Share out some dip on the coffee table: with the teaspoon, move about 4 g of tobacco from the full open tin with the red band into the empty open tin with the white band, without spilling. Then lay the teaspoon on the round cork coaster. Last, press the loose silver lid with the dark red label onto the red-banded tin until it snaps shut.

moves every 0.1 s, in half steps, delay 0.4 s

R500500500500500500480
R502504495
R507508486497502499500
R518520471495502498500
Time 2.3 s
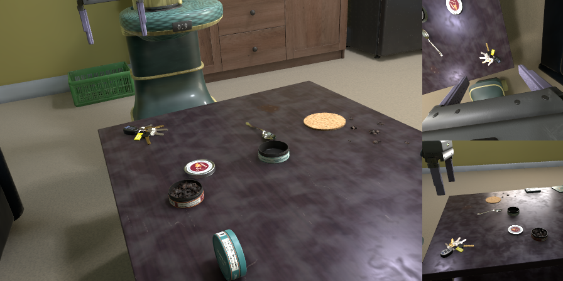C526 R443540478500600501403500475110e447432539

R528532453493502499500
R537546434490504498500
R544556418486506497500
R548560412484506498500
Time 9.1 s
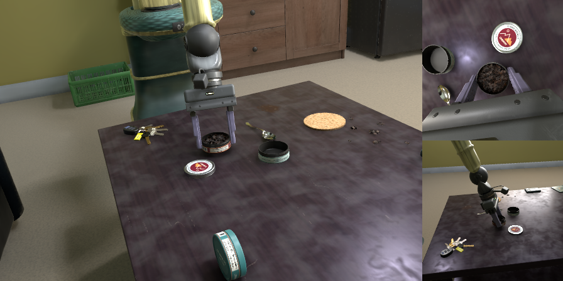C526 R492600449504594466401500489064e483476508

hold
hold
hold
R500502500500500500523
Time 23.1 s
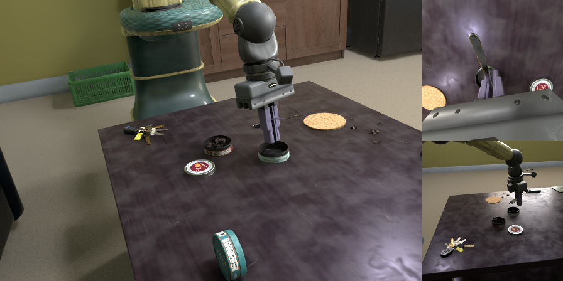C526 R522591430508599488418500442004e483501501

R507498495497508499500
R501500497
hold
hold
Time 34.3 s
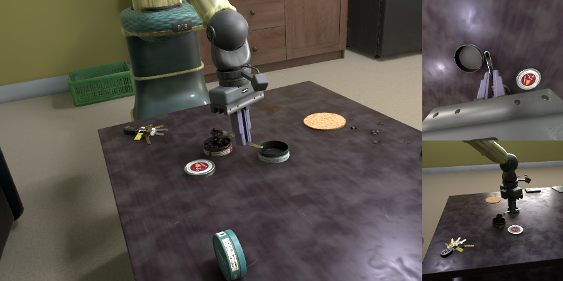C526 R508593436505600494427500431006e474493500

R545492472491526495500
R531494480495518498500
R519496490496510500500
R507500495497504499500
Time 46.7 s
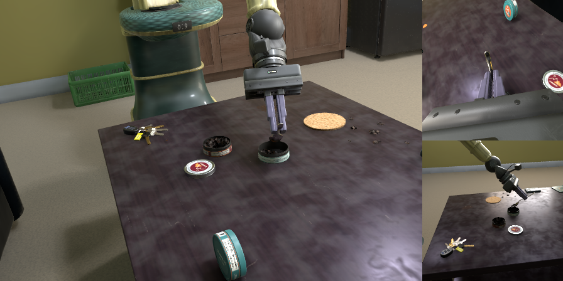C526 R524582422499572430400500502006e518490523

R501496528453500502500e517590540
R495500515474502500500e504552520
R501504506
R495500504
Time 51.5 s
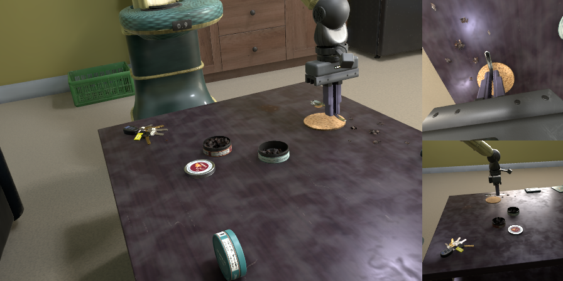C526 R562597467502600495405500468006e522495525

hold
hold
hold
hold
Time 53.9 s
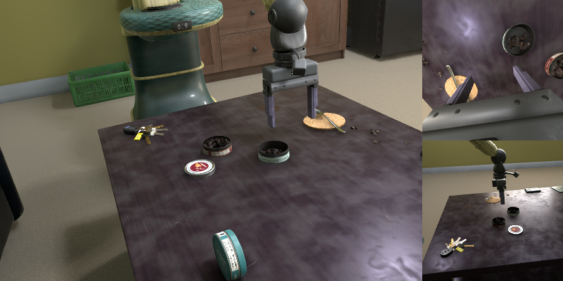C526 R533593454501600496404500473088e509488516

R395502451500506500500
R405502456503506501500
R416502462503506501500
R433502470
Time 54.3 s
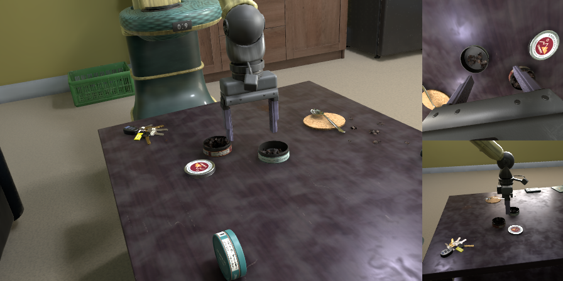C526 R510593443500600498402500478088e495489508

R446500475500502500500
R466500482500502500500
R479500492
hold
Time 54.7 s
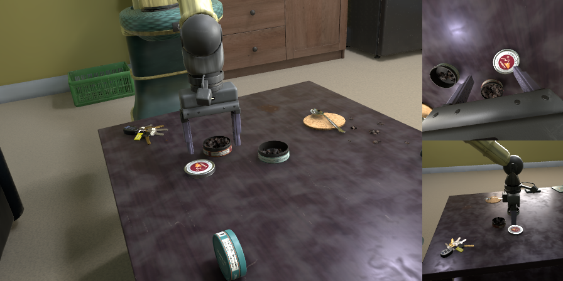C526 R490594434500600500402500482088e482495501

R497498499
hold
hold
R500506500
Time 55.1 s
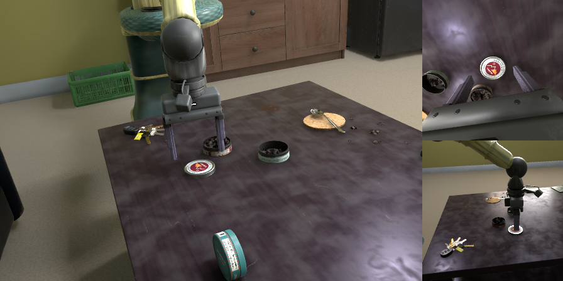C526 R483594431500600500402500483088e476498499

R500514500
R500526500
R502534499
R500536500
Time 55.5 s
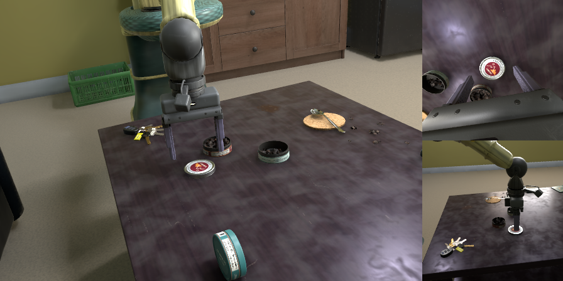C526 R483594430500600500402500483088e476498499

R501528502
R500516500
R500508500
R500504500
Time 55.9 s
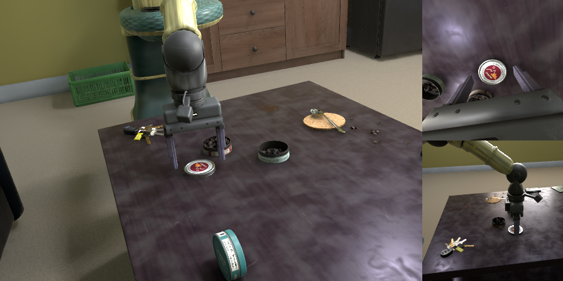C526 R483599430500600500402500483088e476502499

hold
hold
R500498500500500500460
R500498500500500500460
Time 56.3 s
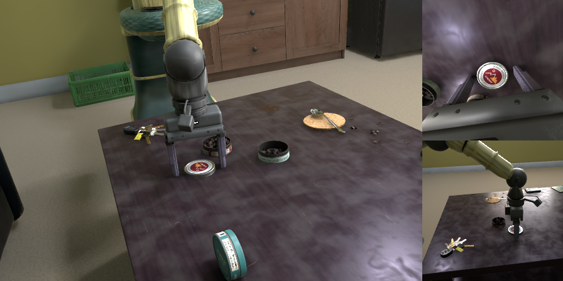C526 R483603430500600500402500483088e476506498

R500500500500500500460
R500500500500500500460
R500500500500500500490
R500500500500500500490
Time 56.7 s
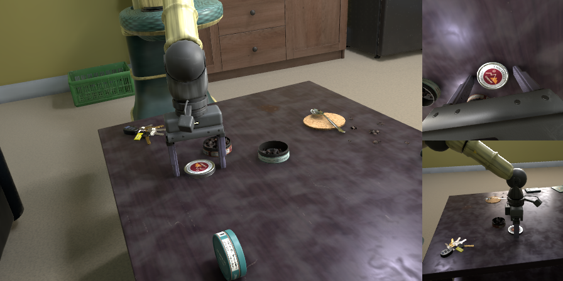C526 R483604430500600500402500483087e476506498

R500500500500500500490
hold
hold
hold
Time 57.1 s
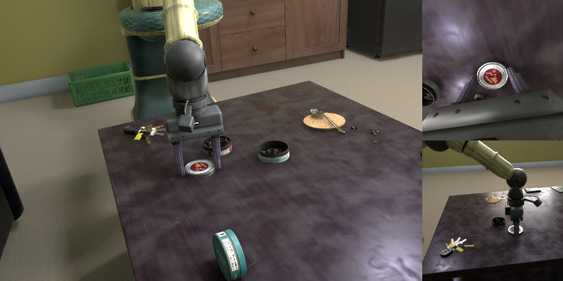C526 R483604430500600500401500483065e476506498

hold
hold
R502486504
R502470506
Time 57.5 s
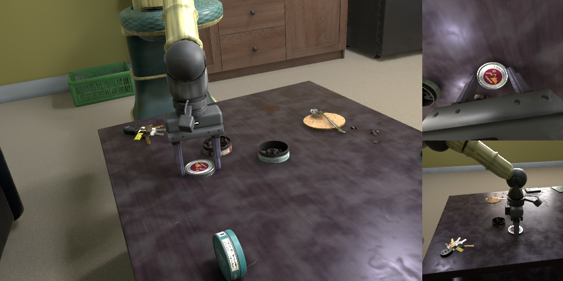C526 R483604430500600500401500483065e476506498

R508448514497500499500
R514438522493500499500
R526442535487500499500
R537458545481500497500
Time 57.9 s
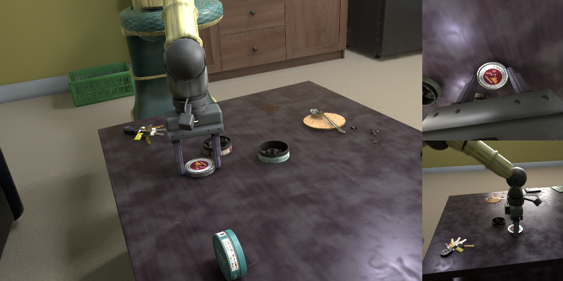C526 R483602431500600500401500483065e476505498

R538468549479500496500
R531474543481500497500
R522482532486500497500
R513492516
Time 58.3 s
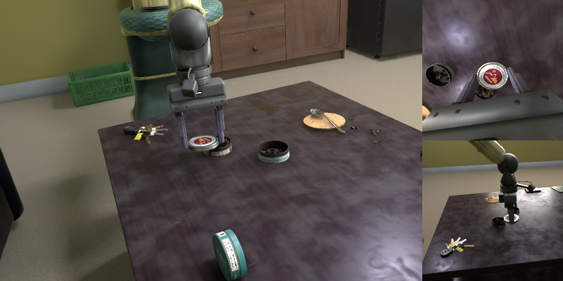C526 R488590436501600492401500483065e479487502

hold
hold
R502500499
R501502502
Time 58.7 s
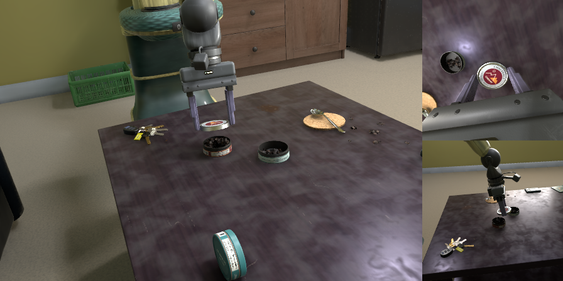C526 R493586444503598480401500483065e484472510

R500506504
R497514512
R494524522
R495532528
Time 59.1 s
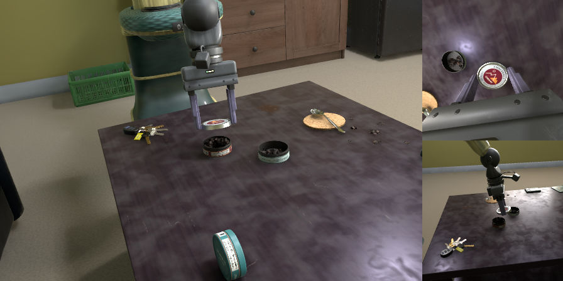C526 R494585445504598480402500483065e484471510

R497536528
R497534523
R497526512
R499518503
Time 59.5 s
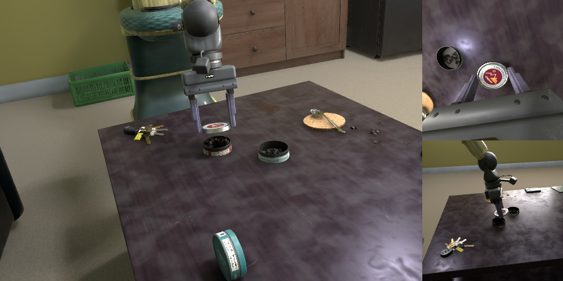C526 R493589447504598480401500483065e484471510

R500510496
R502502490
R501500491503500501500
R501502493507500501500
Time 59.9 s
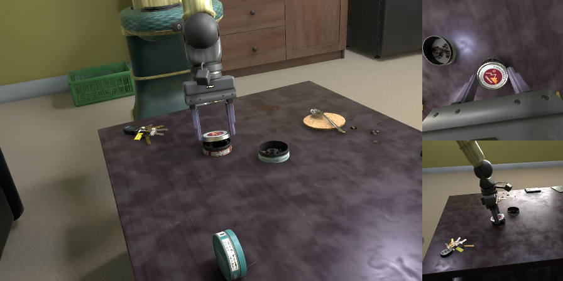C526 R493596452503598480401500483065e484474509

R502504495512500502500
R500504496514500503500e513524495
R499504498517500504500
R502504499517500504500
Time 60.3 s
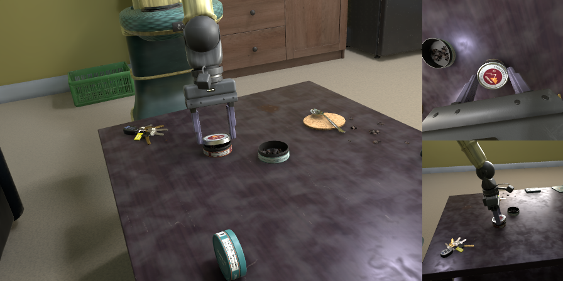C526 R493597450503598481401500483065e484476508

R501504497514500503500
R499506498510500502500
R501508497506500499500
R501510497
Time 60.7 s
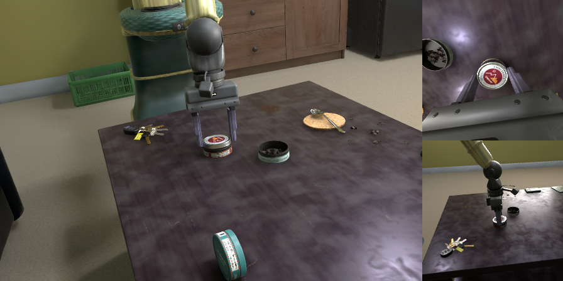C526 R493598450501600493401500483065e486481507

R501512497
R500514500
hold
R502512504502500499500
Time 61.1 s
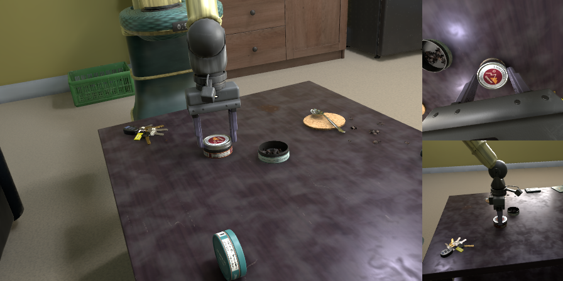C526 R493598449500600499402500483065e487485506

R502512504
hold
R501512502
R501512502502500499511
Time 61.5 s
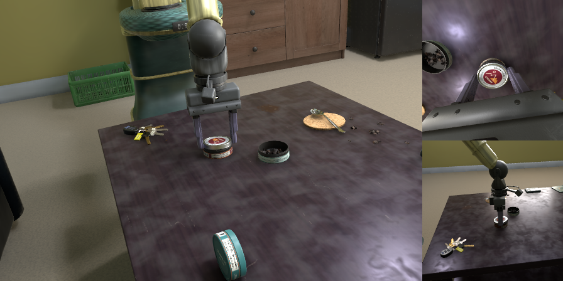C526 R493598449499600499402499483065e487486505

hold
hold
hold
hold
